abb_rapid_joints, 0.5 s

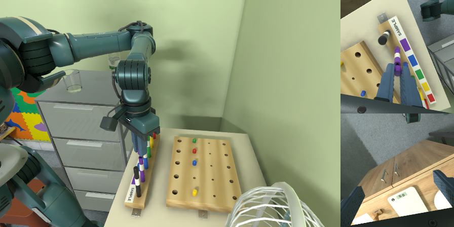R joints -7 119 34 123 128 -94 45, 306 -295 312, 0 0 -100, 0 100 0, 110. L joints 94 61 -95 128 -90 88 -46, 354 222 120, 0 0 -100, -92 40 0, 11. Torso joints 391. Base. Camera 568 -106 483, -31 78 -54, 93 38 2
T_ROB_R: MoveAbsJ [-6.7,118.6,34.3,123.5,128.0,-93.9,45.4], vmax, fine, tool0;
T_ROB_R: g_MoveTo 110.0;
T_ROB_L: MoveAbsJ [93.5,60.9,-94.8,128.0,-89.6,87.5,-46.5], vmax, fine, tool0;
T_ROB_L: g_MoveTo 11.0;
Set_torso [391.0];
Set_base [0.0,0.0,0.0];

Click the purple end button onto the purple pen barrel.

T_ROB_L: MoveAbsJ [91.8,60.9,-95.7,127.9,-91.8,86.1,-46.4], vmax, fine, tool0;
T_ROB_L: g_MoveTo 0.0;
Set_base [0.0,-0.2,0.0];
